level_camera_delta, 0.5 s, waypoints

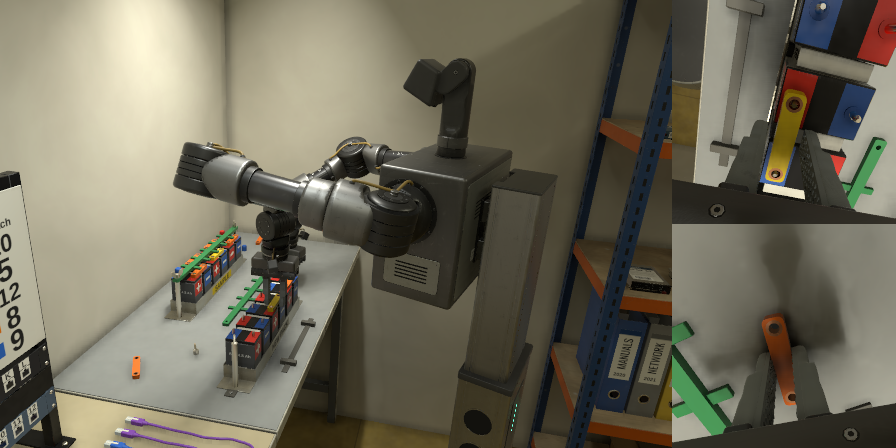R -125 735 1503, 0 100 0, 92 0 -39, 15. L -126 632 1177, 0 100 0, -98 0 19, 28. Base. Camera 749, 2 33 94, 100 -5 0

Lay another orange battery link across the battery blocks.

R493421456500500499494 L486462465500500500500 B500500500
